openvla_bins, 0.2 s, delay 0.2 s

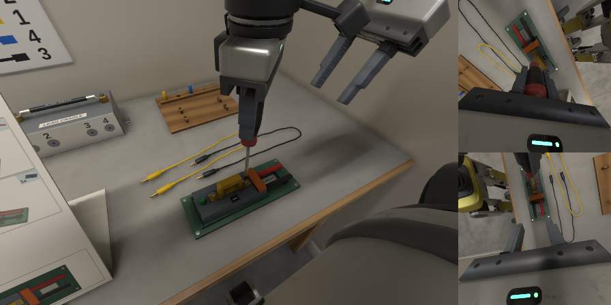R 160 -101 301, -42 76 50, -45 -65 61, 44. L 31 -43 286, 1 68 73, -33 69 -64, 29. Base. Head -30 47. Camera 374, 0 -68 -73

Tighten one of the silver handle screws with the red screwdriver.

128 128 128 128 128 128 103 128 129 129 128 128 128 0 128 128 128 128 128
